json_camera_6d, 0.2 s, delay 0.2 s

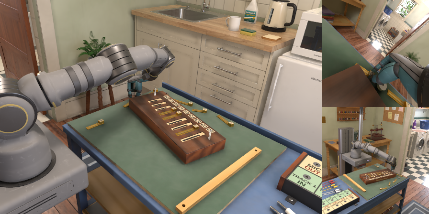R -109 -36 1082, -15 92 36, -79 -33 51, 3, tips 13 29 105, 13 51 106, 5 37 56. Base. Camera 540, 5 -87 -49
{"arm": {"position": [-0.109, -0.036, 1.082], "rotation": [-0.593, 0.210, -0.777, -0.791, -0.333, 0.513], "gripper": 0.003, "thumb": [0.013, 0.029, 0.105], "index": [0.013, 0.051, 0.106], "middle": [0.005, 0.037, 0.056]}, "base": [0.000, 0.000, 0.000]}

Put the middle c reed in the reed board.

{"arm": {"position": [-0.069, -0.081, 1.034], "rotation": [-0.666, 0.186, -0.722, -0.738, -0.304, 0.603], "gripper": 0.000, "thumb": [0.014, 0.038, 0.102], "index": [0.014, 0.042, 0.103], "middle": [0.005, 0.037, 0.054]}, "base": [0.000, 0.000, 0.000]}
